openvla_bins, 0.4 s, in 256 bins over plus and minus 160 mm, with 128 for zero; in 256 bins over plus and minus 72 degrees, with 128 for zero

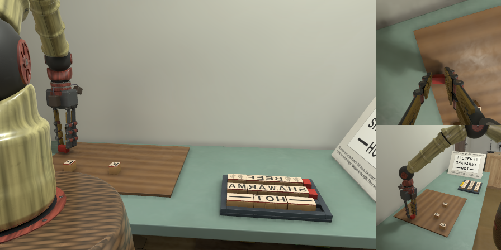R -420 55 1143, -1 97 24, 94 9 -32, 32. Base. Camera 386, 0 -97 -25

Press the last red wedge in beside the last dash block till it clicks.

151 104 109 128 134 129 45 128 128 128
